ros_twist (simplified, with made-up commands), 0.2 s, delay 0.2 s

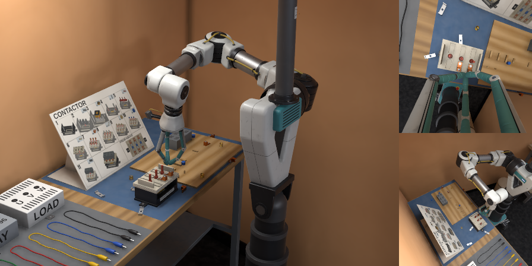R 385 40 961, 17 -9 -98, -19 -98 6, 0, tips 0 -6 200, 5 3 200, -5 3 200. Base. Camera -710 1417 1886, 52 -74 -42, -81 -58 2

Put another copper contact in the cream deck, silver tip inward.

twist: {linear: {x: 0.009, y: -0.006, z: -0.002}, angular: {x: 0.00, y: 0.00, z: 0.00}}
gripper: {position: 0.000}
thumb: {thumb_x: 0.000, thumb_y: 0.000, thumb_z: 0.000}
index: {index_x: 0.000, index_y: 0.000, index_z: 0.000}
middle: {middle_x: 0.000, middle_y: 0.000, middle_z: 0.000}
cmd_vel: {linear: {x: 0.002, y: -0.008}, angular: {z: 0.00}}
